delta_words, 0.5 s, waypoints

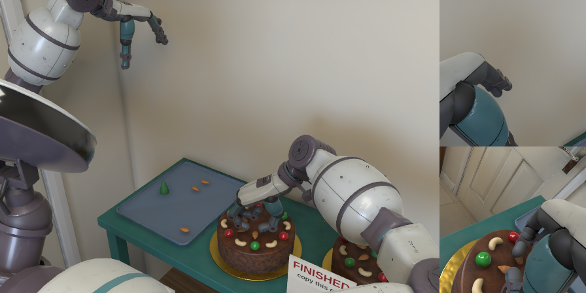R 72 786 899, -5 100 1, -98 -5 18, 7, tips 24 38 133, 26 78 135, 9 54 92. L -217 437 1245, 13 98 18, -63 22 -74, 119, tips 22 14 152, 30 -130 154, 6 -130 154. Camera 1726, -1 52 86, 100 2 0

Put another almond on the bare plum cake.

R left 56 up 21 away 28 ccw 20 open 2t500498500i500502500m500500500 L right 0 tipaway 0
